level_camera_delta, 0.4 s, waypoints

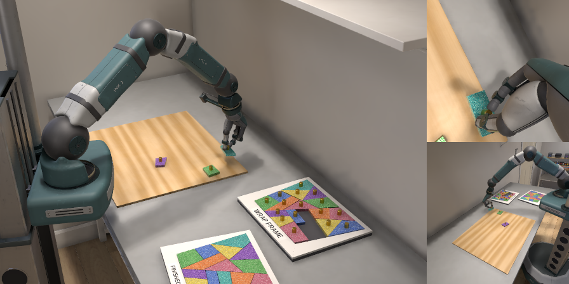R 22 921 1728, -24 93 -28, 63 36 68, 4, tips 21 22 125, 20 43 116, 5 40 64. Base. Camera 985, -2 46 89, 100 4 0

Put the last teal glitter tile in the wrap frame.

R548494413500588521496t500506499i500496498m500500500 B500500500
